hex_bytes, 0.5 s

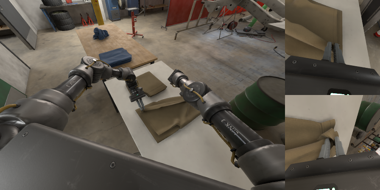R 398 621 469, 63 77 4, 62 -54 57, 16. L 0 618 356, 41 57 -71, -87 1 -49, 8. Base. Head 15 52. Camera 665, 0 79 61, 100 0 0

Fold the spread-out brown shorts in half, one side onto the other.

8087FF7FF8128017FCBA7800800800800800800F21800800800800800
